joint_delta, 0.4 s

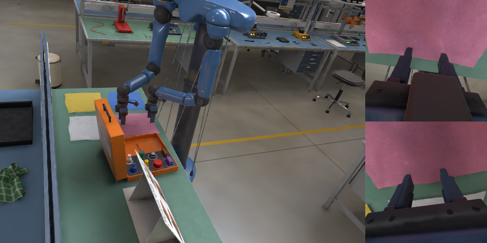R joints -18 -2 89 1 -89 39, 397 -107 845, -3 1 -100, 35 94 0, 50. L joints -62 -10 97 1 -89 41, 211 -37 844, -4 2 -100, -35 -94 -1, 51. Torso joints 820. Base. Camera 1309 1183 1978, -63 -54 -56, -73 66 18

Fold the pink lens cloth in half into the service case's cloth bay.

R502506448501544501500 L499508448500547500500 B500500500
